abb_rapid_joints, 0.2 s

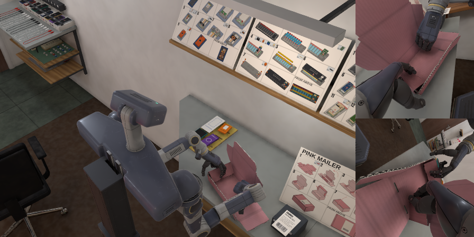R joints -6 16 19 80 34 -87 -119, 499 -155 22, 44 -1 -90, -13 99 -8, 0, tips 31 57 117, 20 59 126, 4 47 121, -12 50 122, -27 53 109. L joints -5 15 -7 89 28 -80 -23, 452 32 55, -21 -13 -97, -75 65 8, 79, tips 15 -2 124, 24 -92 125, 6 -100 124, -10 -40 66, -21 -39 59. Torso joints 696. Base. Camera -369 -809 1545, 44 59 -68, 78 -63 -5
T_ROB_R: MoveAbsJ [-6.3,16.4,19.1,80.5,33.9,-86.7,-118.9], vmax, fine, tool0;
T_ROB_R: g_MoveTo 0.0;
T_ROB_R: Set_thumb [31.2,56.7,117.0];
T_ROB_R: Set_index [20.0,59.1,126.1];
T_ROB_R: Set_middle [4.4,46.8,120.8];
T_ROB_R: Set_ring [-12.1,50.5,121.7];
T_ROB_R: Set_little [-27.0,52.7,108.9];
T_ROB_L: MoveAbsJ [-5.0,14.8,-7.2,89.0,27.7,-79.7,-22.6], vmax, fine, tool0;
T_ROB_L: g_MoveTo 78.7;
T_ROB_L: Set_thumb [14.9,-2.1,124.1];
T_ROB_L: Set_index [23.6,-91.5,125.2];
T_ROB_L: Set_middle [6.4,-100.1,124.4];
T_ROB_L: Set_ring [-9.5,-39.9,65.7];
T_ROB_L: Set_little [-21.5,-39.4,58.8];
Set_torso [695.6];
Set_base [0.0,0.0,0.0];

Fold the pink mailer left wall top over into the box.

T_ROB_R: MoveAbsJ [-6.3,16.4,19.2,80.3,34.1,-86.5,-119.1], vmax, fine, tool0;
T_ROB_R: Set_thumb [22.2,79.7,101.0];
T_ROB_R: Set_index [19.1,29.2,111.1];
T_ROB_R: Set_middle [4.4,45.8,120.8];
T_ROB_R: Set_ring [-12.1,50.4,121.7];
T_ROB_L: MoveAbsJ [-7.1,12.2,-6.6,91.8,23.9,-76.3,-8.4], vmax, fine, tool0;
T_ROB_L: g_MoveTo 73.7;
T_ROB_L: Set_thumb [14.9,-4.3,124.1];
T_ROB_L: Set_index [23.6,-89.6,125.3];
T_ROB_L: Set_middle [6.3,-97.0,124.9];
T_ROB_L: Set_ring [-9.5,-40.1,65.4];
T_ROB_L: Set_little [-21.4,-39.3,58.9];
